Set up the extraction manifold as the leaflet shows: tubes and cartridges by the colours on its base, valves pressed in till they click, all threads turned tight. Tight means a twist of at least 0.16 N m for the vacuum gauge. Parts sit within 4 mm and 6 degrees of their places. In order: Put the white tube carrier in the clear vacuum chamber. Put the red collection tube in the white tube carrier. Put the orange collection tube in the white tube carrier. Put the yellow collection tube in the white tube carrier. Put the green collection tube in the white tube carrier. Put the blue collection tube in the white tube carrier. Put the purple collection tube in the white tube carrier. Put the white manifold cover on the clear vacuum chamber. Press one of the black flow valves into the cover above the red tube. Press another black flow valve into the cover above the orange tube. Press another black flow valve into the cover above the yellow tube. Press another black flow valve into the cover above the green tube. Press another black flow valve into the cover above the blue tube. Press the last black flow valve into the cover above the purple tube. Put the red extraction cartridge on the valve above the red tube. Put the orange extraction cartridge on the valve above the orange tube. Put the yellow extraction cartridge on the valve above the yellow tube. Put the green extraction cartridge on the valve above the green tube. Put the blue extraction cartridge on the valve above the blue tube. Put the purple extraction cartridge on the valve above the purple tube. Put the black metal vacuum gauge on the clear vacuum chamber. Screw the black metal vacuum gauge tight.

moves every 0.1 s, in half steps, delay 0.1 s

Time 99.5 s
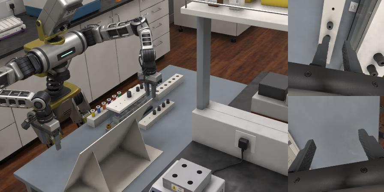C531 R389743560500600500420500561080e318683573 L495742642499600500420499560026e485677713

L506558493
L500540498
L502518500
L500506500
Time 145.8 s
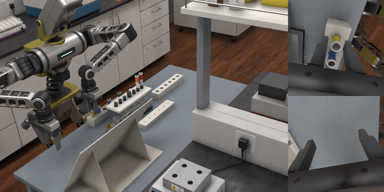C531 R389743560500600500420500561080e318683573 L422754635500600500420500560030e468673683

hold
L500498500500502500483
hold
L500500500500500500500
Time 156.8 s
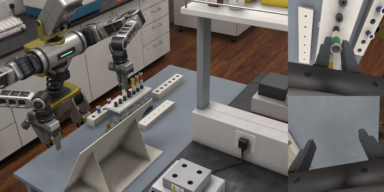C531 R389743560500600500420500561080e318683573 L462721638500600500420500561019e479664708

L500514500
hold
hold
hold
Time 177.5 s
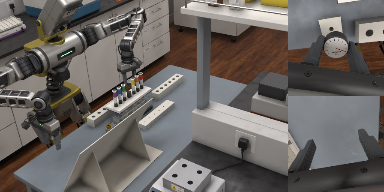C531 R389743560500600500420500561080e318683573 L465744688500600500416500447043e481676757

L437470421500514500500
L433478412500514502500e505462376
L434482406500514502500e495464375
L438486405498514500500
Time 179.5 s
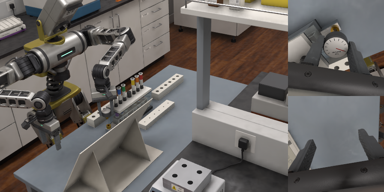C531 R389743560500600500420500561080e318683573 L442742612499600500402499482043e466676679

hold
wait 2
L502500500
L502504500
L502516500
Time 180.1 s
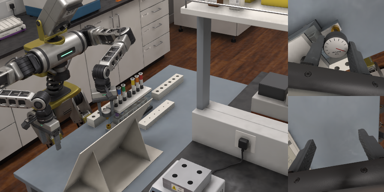C531 R389743560500600500420500561080e318683573 L442742612499600500402499482043e466676679

L502526500
L500532500
L500534500
L500530500
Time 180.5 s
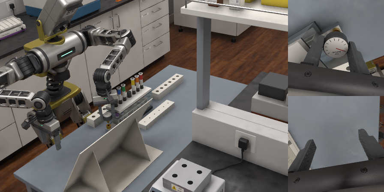C531 R389743560500600500420500561080e318683573 L442749612499600500402499482043e467679679

L500524500
L498518500
L500512500
hold
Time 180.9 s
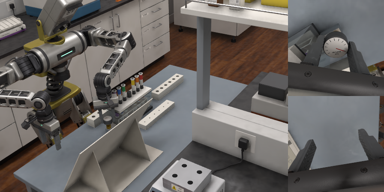C531 R389743560500600500420500561080e318683573 L442752612499600500402499482043e467681678

L500508500500508500500
L500508500500546500500e499500498
L500508500500588500500
L502508500500610500500
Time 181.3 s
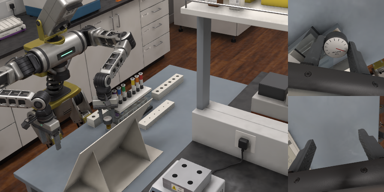C531 R388743560500600500420500561080e318683573 L442752612500600500401500514043e467681678

L502508500500614500500
L502508499500612500500
L502508499500612500500
L502508499500614500500
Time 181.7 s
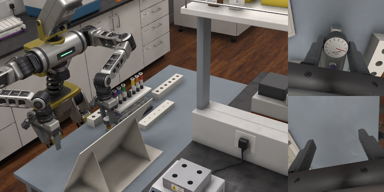C531 R388743560500600500420500561080e318683573 L442752612499600500443500582043e467683678

L502508499500606500500
L502508499500568500500
hold
L502508499500506500500
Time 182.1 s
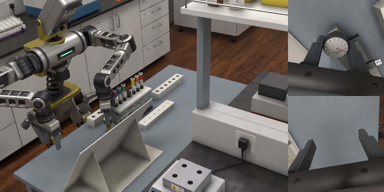C531 R388743560500600500420500561080e318683573 L442752612500600500490500599043e467685679

hold
hold
L502504499
L502502499500492500510
L502500499500454500506
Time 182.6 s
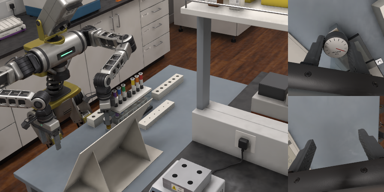C531 R388743560500600500420500561080e318683573 L442752612500600500491500600043e467685679

L502500499500412500500
L500500500500392500500
L500500500500388500500e496482499
L500500500500388500500
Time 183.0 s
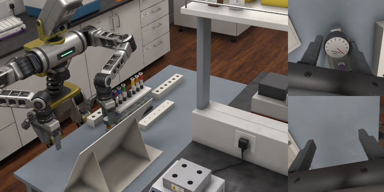C531 R389743560500600500420500561080e318683573 L442752612500600500441500581049e467684679

L500498500500388500500
L498500500500388500500
L500500500500396500500
L500500500500434500500
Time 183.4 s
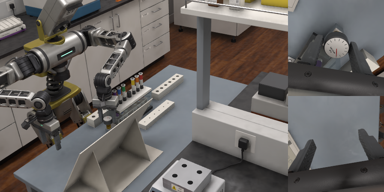C531 R389743560500600500420500561080e318683573 L442752612499600500401499511049e467681678

L500500502500482500487
L500500502500542500500
L500500500500588500500
L500500500500608500500
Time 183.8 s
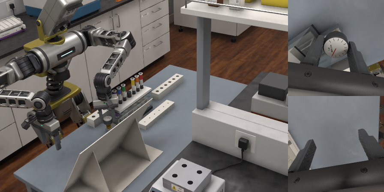C531 R389743560500600500420500561080e318683573 L442752612499600500400499495043e467680678

L500500500500612500500
L500500500500612500500
L502500500500612500490
L502500500500612500500
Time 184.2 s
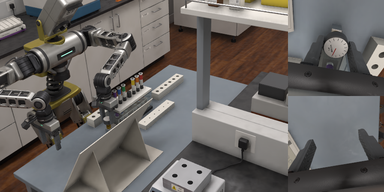C531 R389743560500600500420500561080e318683573 L442752612499600500435499576043e467684679

L502500500500606500500
L502500500500568500500
L502500499500518500510
L502500499500458500506
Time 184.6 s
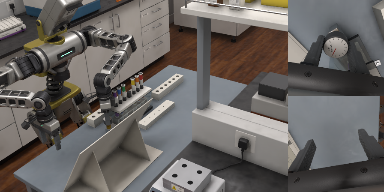C531 R389743560500600500420500561080e318683573 L442752612500600500489500599043e468685679

L502500499500412500500
L498500500500392500500e496484499
L498500501500388500500
L498500501500388500500
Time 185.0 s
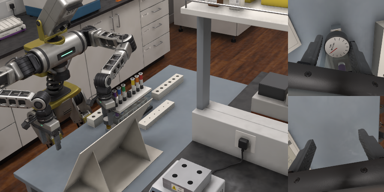C531 R389743560500600500420500561080e318683573 L442752612500600500442499581049e467683679

L500500500500388500500
L500500500500388500500
L500500500500394500500
L500500500500432500500
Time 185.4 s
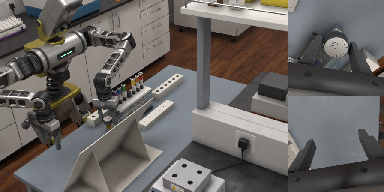C531 R389743560500600500420500561080e318683573 L442752612499600500401499512049e467681678

L500500500500482500487
L500500500500542500500
L500500500500588500500
L500500500500608500500
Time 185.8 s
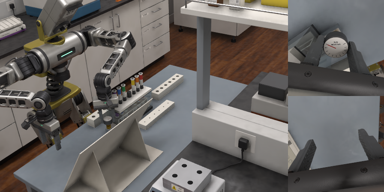C531 R389743560500600500420500561080e318683573 L442752612499600500400499504043e467682678

L500500500500612500491
L500500500500614500500
L502500500500614500500
L502500500500612500500
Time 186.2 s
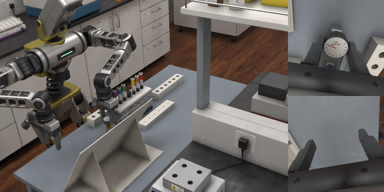C531 R389743560500600500420500561080e318683573 L442752612499600500428499569042e467683679

L502500500500604500500
L502500500500566500500
L502500499500518500510
L502500499500458500506e498490500
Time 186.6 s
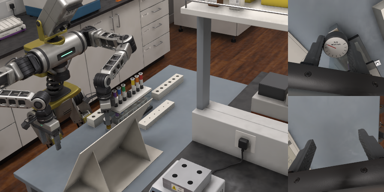C531 R389743560500600500420500561080e318683573 L442752612500600500490500599045e468685679

L498500500500412500500
L498500501500392500500
L498502500500388500500
L500500500500388500500
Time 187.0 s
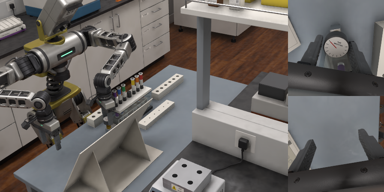C531 R389743560500600500420500561080e318683573 L442752612500600500441499581049e467683679

L500500500500388500500
L500500500500388500500
L500500500500396500500
L500500500500434500500
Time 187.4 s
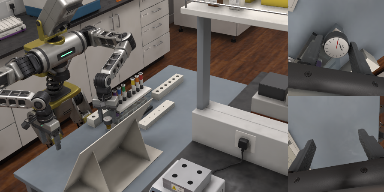C531 R389743560500600500420500561080e318683573 L442753612499600500400499502048e467681678

L500500500500482500488
L500500500500542500500
L500500500500588498500
L500500500500608500500
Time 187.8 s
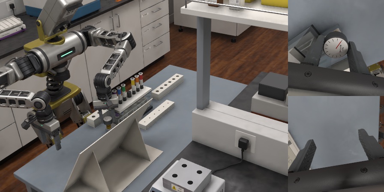C531 R389743560500600500420500561080e318683573 L442753612499600500400499495042e467682678

L500500500500612500492
L502500500500612500500e500500500
L502500500500612500500
L502500500500612500500
